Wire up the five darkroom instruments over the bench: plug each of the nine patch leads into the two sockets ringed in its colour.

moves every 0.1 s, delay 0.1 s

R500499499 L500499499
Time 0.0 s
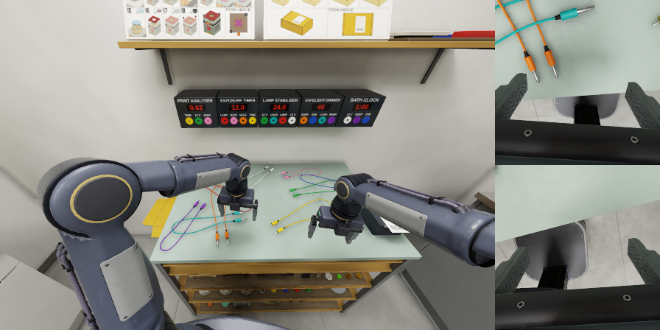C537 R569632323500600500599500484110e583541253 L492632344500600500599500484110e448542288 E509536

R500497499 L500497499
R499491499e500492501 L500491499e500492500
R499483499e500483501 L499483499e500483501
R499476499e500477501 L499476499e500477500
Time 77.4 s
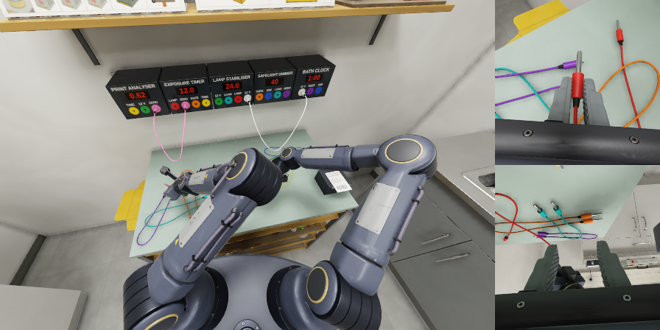C550 R497651341424561479526500403042e591570311 L418653347436567538551500586012e505561288 E500550

L523450510502510503500
L524449511502510502500
L523450511502509502500
L524448511502510502500e488480459
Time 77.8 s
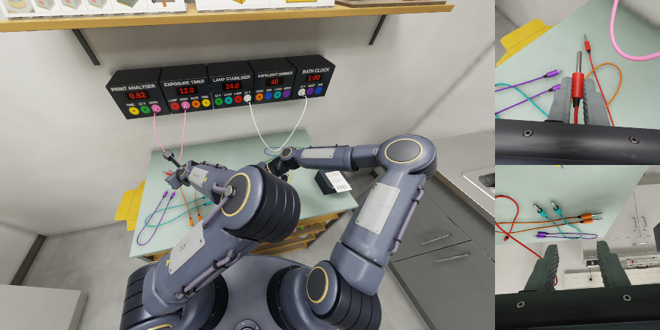C550 R497651341424561479526500403042e591570311 L428632351440564549563500578012e504551268 E500550

L521453510502509503500e486483465
L513469506502506502500e490490478
L504488502e498497494
Le501500501
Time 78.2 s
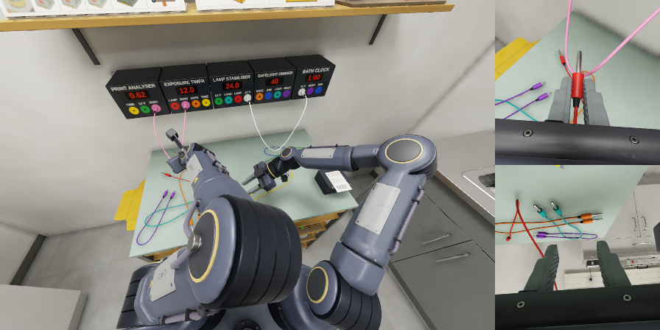C550 R497650341424561479526500403042e591570311 L436616355444561556571500571012e500546259 E500550

hold
hold
hold
L499500498
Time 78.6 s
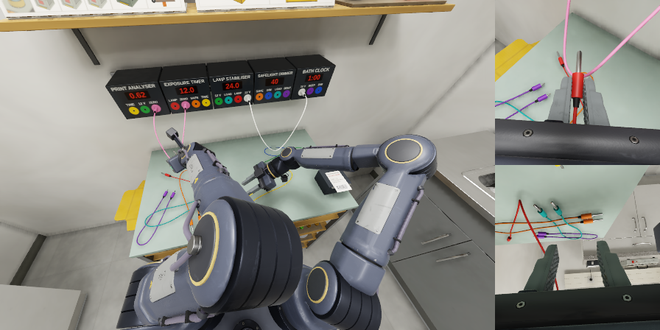C550 R497651341424561479526500403042e591570311 L436616355444561556571500571012e500546259 E500550

hold
hold
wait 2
Le493496500
Le489492500
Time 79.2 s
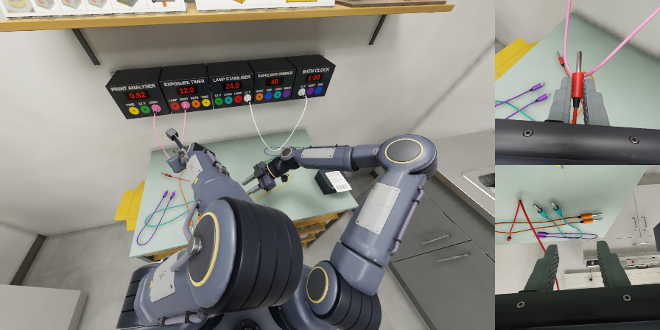C550 R497651341424561479526500403042e591570311 L436617355444561556571500571012e499546258 E500550

Le487491500
L502494499500501500500
L512476503501505501500e482489484
L521458506502509501500e476485473
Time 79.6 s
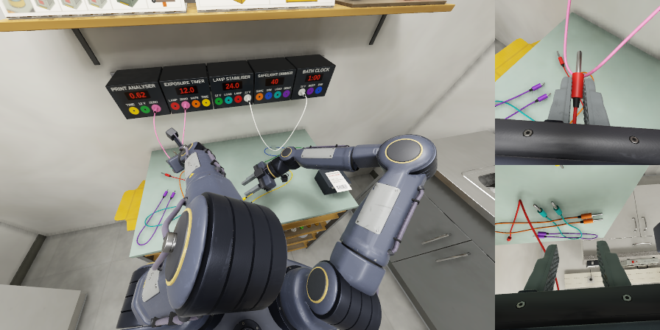C550 R497651341424561479526500403042e591570311 L437615355444561557572500570012e494542255 E500550

L524450507502510501500e474486472
L524448507502510502500e471487475
L524449507503510502500e471489480
L525448507503510502500e472491483
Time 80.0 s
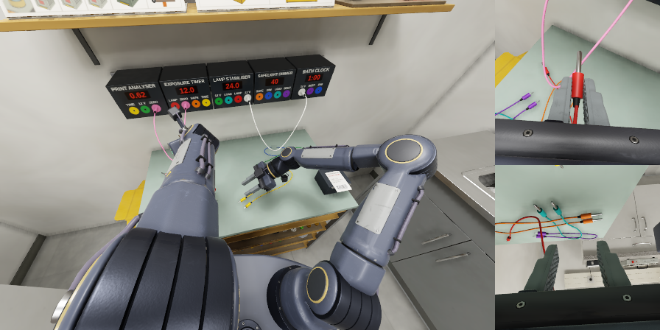C550 R497651341424561479526500403042e591570311 L447594358452558566581500559012e481536244 E500550

L524448506503510502500
L523448507503511502500
L520448508503512501500
L518447510503512501500
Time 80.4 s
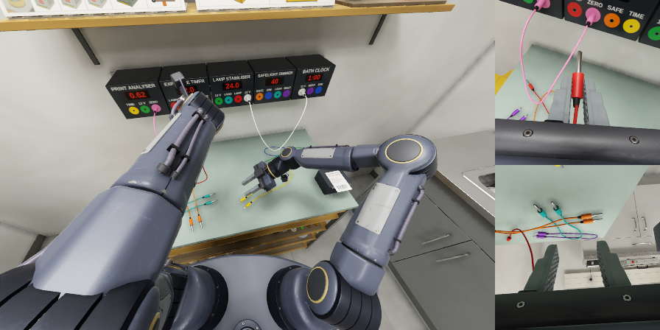C550 R497650341424561479526500403042e591570311 L457573361462554575589500546012e470533240 E500550

L514448511504512501500
L511450512504513502500
L504452514504514501500
L499452515504513501500
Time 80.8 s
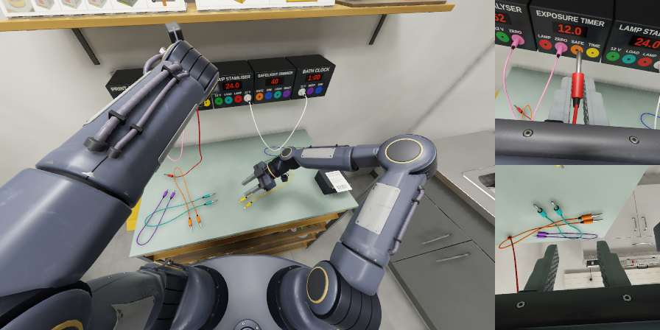C550 R497650341424561479526500403042e591570311 L463552367475550583596501529012e458531242 E500550

L497453512504511501500
L498455508503510500500
L499461505503507500500
L499467503502505500500
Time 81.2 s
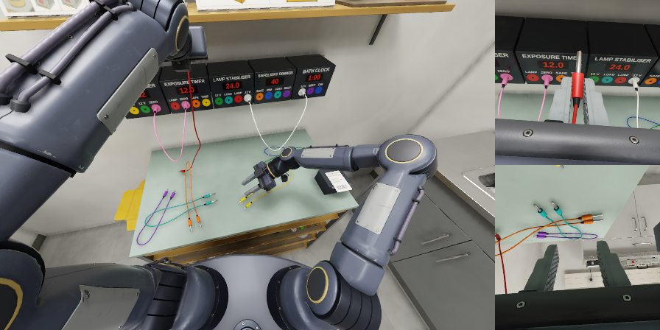C550 R497651341424561479526500403042e591570311 L462533372488546588599500513012e449530248 E500550

L500469501502504500500
L500469500501504500500
L500469500501503500500
L500469499501503500500
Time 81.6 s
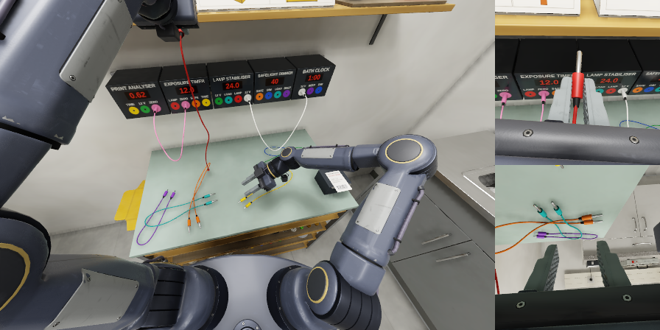C550 R497650341424561479526500403042e591570311 L462520373493544589600500507012e450530253 E500550

L500469499501503500500
L499469498501503500500
L499468499501502500500
L500470499501502500500
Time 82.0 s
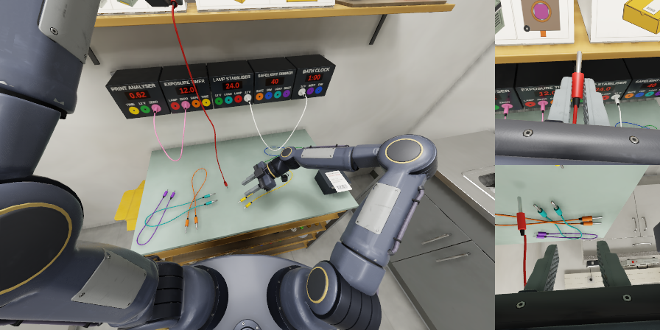C550 R497650341424561479526500403042e591570311 L462507373497543590600500503012e453531261 E500550

L500474499501502500500
L500480498501502500500
L500489498
hold
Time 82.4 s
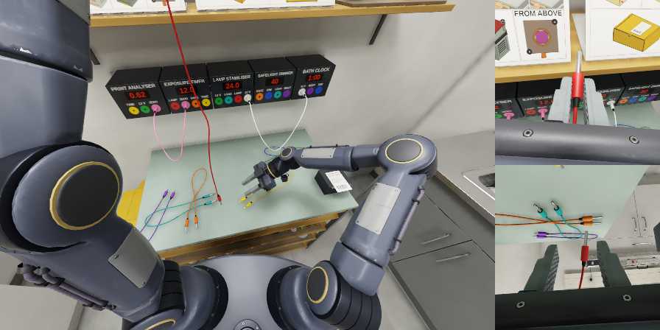C550 R497651341424561479526500403042e591570311 L462498373499543590600500501012e456532269 E500550

hold
L499499498
hold
hold
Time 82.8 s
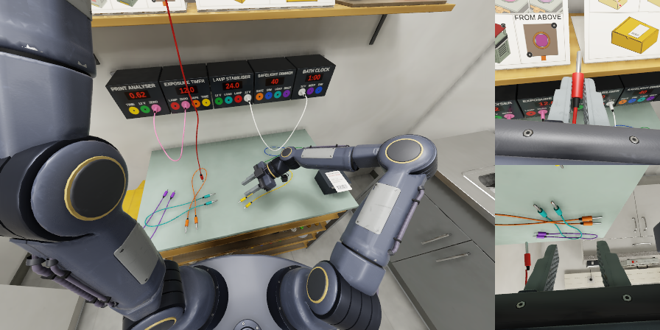C550 R497650341424561479526500403042e591570311 L462498373499542591600500501012e456532269 E500550

hold
hold
hold
hold
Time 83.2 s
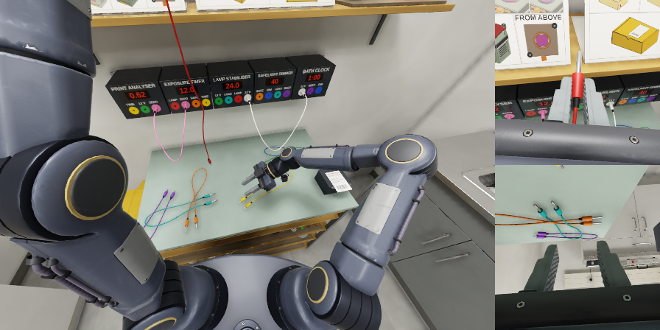C550 R497650341424561479526500403042e591570311 L462498373499542591600500501012e456532269 E500550

hold
hold
hold
hold
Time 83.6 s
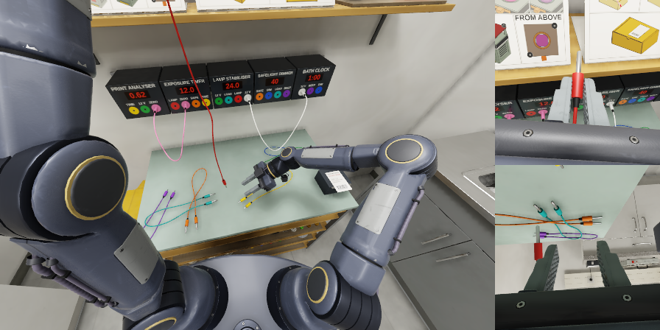C550 R497650341424561479526500403042e591570311 L462498373499543591600500501012e456532269 E500550

hold
hold
hold
hold
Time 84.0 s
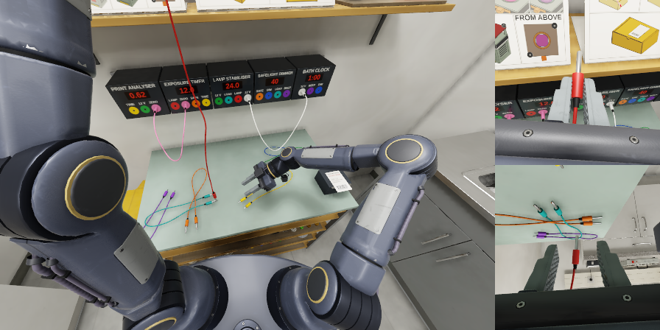C550 R497650341424561479526500403042e591570311 L462498373499543591600500501012e456532269 E500550

hold
hold
hold
hold
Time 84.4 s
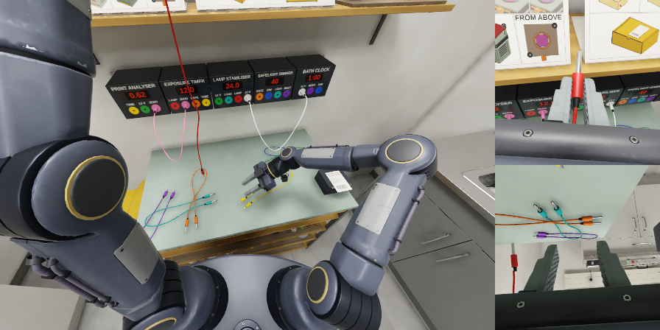C550 R497650341424561479526500403042e591570311 L462498373499543591600500501012e456532269 E500550

hold
hold
hold
hold
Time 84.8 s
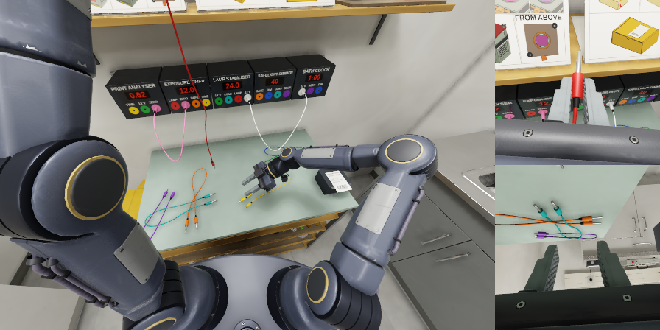C550 R497650341424561479526500403042e591570311 L462498373499543591600500501012e456532269 E500550

hold
hold
hold
hold
